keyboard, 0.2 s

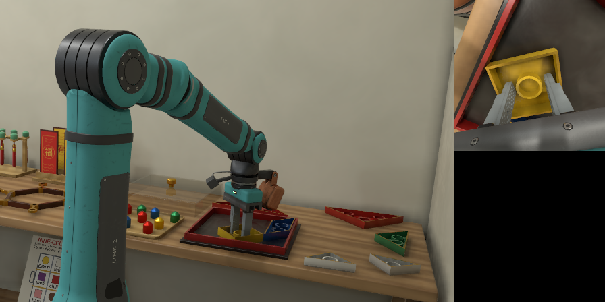R 64 442 1290, 0 100 0, -50 0 86, 42. Camera 468, 1 18 98, 100 -7 0

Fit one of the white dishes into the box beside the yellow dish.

> r9 z7
